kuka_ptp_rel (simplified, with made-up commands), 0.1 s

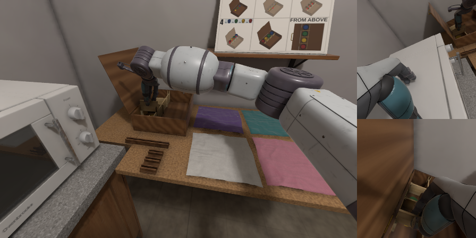R joints 126 23 -86 81 56 -82 90, 935 -3 1023, 10 18 -98, 89 -45 1, 0, tips 21 47 153, 30 66 154, 6 68 154. L joints 45 89 31 128 94 -96 38, 495 428 1213, 0 0 -100, -100 0 0, 119, tips 21 14 152, 30 -130 154, 6 -130 154. Torso joints 355. Base. Head -12 31. Camera 247 -18 1327, 84 -17 -52, -20 -98 0

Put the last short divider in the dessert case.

R: PTP_REL {A1 -0.20, A2 0.07, A3 -0.02, A4 0.07, A5 -0.16, A6 0.11, A7 0.07}
R: GRIP(0.0)
L: PTP_REL {A1 -0.03, A2 0.09, A3 -0.03, A4 -0.01, A5 0.02, A6 0.08, A7 0.02}
